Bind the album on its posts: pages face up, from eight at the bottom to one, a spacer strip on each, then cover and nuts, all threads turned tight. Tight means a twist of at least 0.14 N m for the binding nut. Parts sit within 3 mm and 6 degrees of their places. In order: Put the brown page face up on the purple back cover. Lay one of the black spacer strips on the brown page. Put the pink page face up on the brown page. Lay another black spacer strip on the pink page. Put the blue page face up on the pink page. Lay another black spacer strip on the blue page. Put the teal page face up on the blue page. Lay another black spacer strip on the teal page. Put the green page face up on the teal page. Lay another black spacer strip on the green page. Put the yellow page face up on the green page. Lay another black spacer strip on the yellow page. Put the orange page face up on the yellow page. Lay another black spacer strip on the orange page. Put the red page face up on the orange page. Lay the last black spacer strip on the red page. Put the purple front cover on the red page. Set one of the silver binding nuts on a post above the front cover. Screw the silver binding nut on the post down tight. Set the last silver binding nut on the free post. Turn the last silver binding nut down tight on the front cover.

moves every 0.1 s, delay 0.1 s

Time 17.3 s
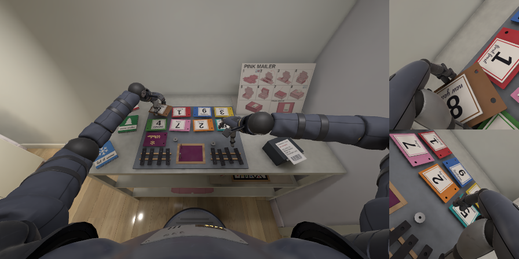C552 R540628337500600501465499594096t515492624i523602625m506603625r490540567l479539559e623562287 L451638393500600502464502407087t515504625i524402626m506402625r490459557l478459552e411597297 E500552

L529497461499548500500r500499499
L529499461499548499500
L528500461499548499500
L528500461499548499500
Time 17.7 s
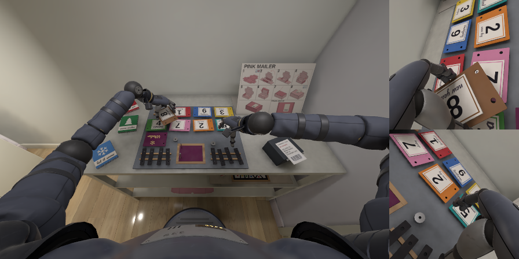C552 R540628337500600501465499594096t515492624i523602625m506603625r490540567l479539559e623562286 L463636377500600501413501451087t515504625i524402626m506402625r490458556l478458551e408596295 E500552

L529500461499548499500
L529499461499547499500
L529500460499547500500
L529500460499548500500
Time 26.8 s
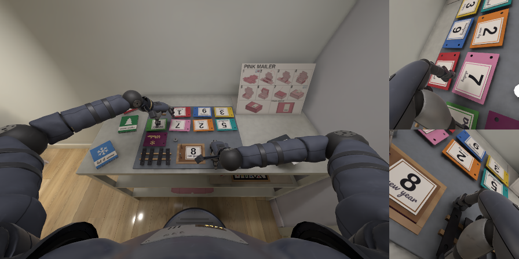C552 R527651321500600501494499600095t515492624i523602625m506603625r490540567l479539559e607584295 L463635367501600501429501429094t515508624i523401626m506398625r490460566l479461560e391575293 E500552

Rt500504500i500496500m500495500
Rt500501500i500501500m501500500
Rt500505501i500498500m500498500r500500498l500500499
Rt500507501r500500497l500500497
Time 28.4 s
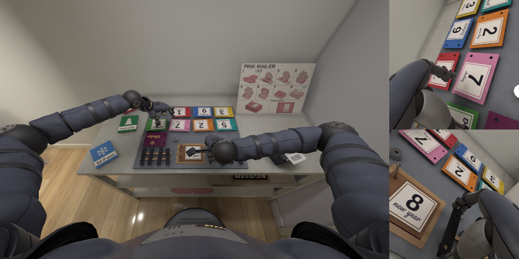C552 R517640323500600501495499600087t515496624i523598625m506598625r490541560l479540554e601581301 L463635367501600501430501429094t515508624i523401626m506398625r490460566l479461560e391575293 E500552

R447489508500502499500e444503523
R449496508500502500500e446506516
R453499507500502500500e451506511
R465500505500502500500e463504506
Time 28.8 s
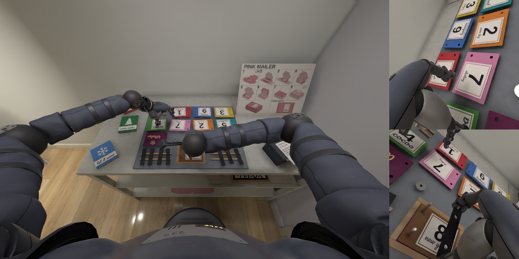C552 R496635326500600501498499600087t515496624i523598625m506598625r490541560l479540554e579582311 L463636367501600501430501429094t515508624i523401626m506398625r490460566l479461560e391575293 E500552

R479500503
R491500502
hold
Ri501497500r499501499
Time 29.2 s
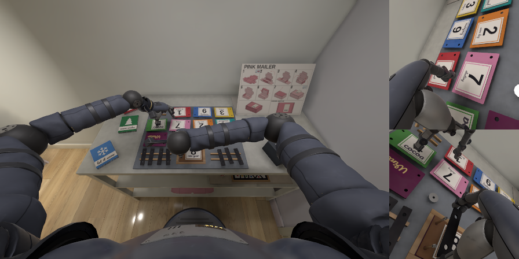C552 R487636327501600501500499600087t515496624i523598625m506598625r490541560l479540554e568584312 L463636367501600501430501429094t515508624i523401626m506398625r490460566l479461560e391575293 E500552

hold
hold
R498501500
R496502500
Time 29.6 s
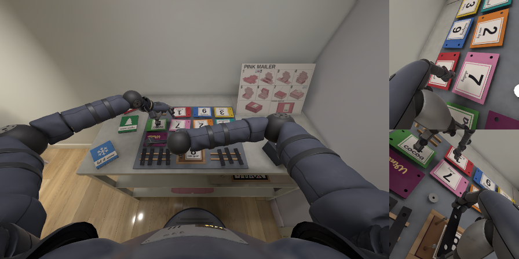C552 R487636327500600501500499600087t515496624i524597625m506598625r490542559l478540554e568584312 L463636367501600501429501429094t515508624i523401626m506398625r490460566l479461560e391575293 E500552

R495505500
R496509500
R498512500
R500512499500501501500
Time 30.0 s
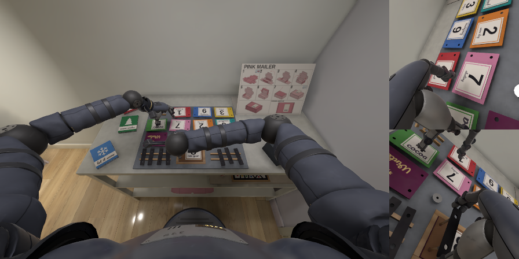C552 R485638327500600501499499600087t515496624i524597625m506598625r490542559l478540554e566585312 L463636367501600501429501429094t515508624i523401626m506398625r490460566l479461560e391575293 E500552

R500509499
R500506500
R500503501
hold
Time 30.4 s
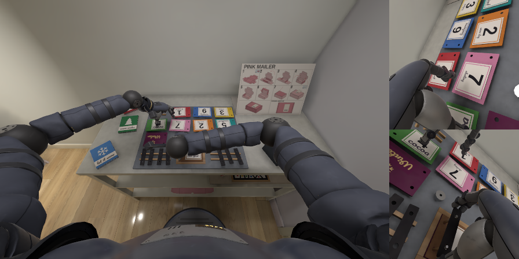C552 R485642327500600501500499600087t515496624i524597625m506598625r490542559l478540554e566587311 L463636367501600501429501429094t515508624i523401626m506398625r490460566l479461560e391575293 E500552

hold
hold
R500503499
R500507499
R500513500e499503499
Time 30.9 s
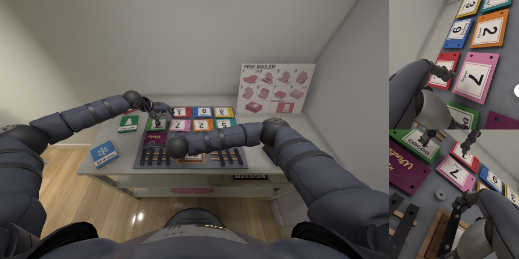C552 R485643327500600501500499600087t515496624i524597625m506598625r490542559l478540554e566588311 L463636367501600501430501429094t515508624i523401626m506398625r490460566l479461560e391575293 E500552

R500517500
R500517500
R501515499
R501508500
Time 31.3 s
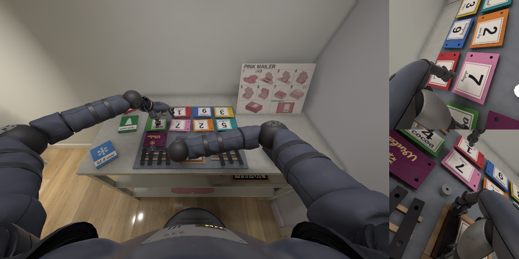C552 R485650327500600501500499600087t515496624i524597625m506598625r490542559l478540554e565590310 L463636367501600501429501429094t515508624i523401626m506398625r490460566l479461560e391575293 E500552

R500503500t501505501i499498501m500497500
R500501500t500502500i500499500m500499500
Rt500499500i500501500m500501500
Rt500498500i500502500m500502500
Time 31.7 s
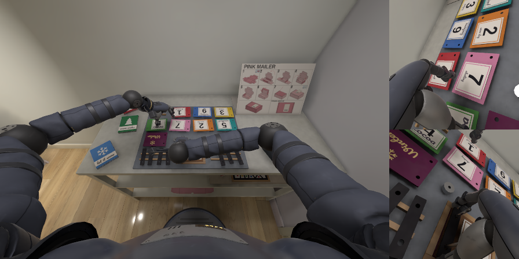C552 R485651327500600501500499600088t515495624i524598625m506598625r490542559l478540554e565591309 L463636367501600501430501429094t515508624i523401626m506398625r490460566l479461560e391575293 E500552

Rt500497500i500504500m500504500
Rt500497500i500504500m500504500
Rm500502500r500500502l500500502
Rr500498503l500500503
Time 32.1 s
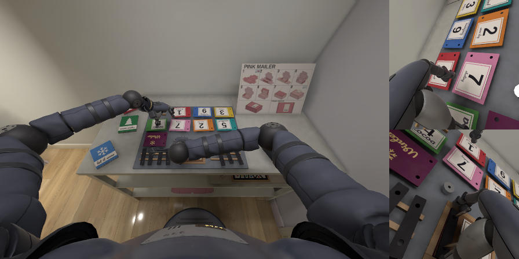C552 R485651327500600501500499600096t515492624i524603625m506602625r490542559l478540554e566591309 L463636367501600501430501429094t515508624i523401626m506398625r490460566l479461560e391575293 E500552

Ri500499500r500498504l500500503
Rr500498503
Rr500500502l500500502
Rr500500502
hold
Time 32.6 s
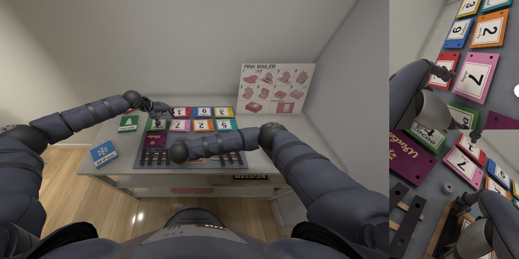C552 R485651327500600501500499600096t515491624i524602625m506602625r490540564l478540558e566591309 L463636367501600501430501429094t515508624i523401626m506398625r490460566l479461560e391575293 E500552

R500499500r500500502
R500495500l501499501
R502489502500499500500
R508479509500496500500
R516470518500493500500e523476507
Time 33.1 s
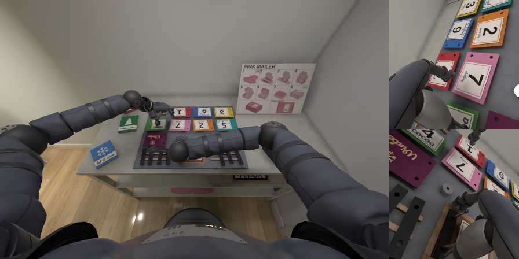C552 R486649328500600501500499600096t515491624i524602625m506602625r490540566l479539559e566590310 L463636367501600501430502429094t515508624i523401626m506398625r490460566l479461560e391575293 E500552

R525469527500490500500e535469506
R532474534500487500500
R535484538500486500500
R536493539500485500500 L501500500500499500500
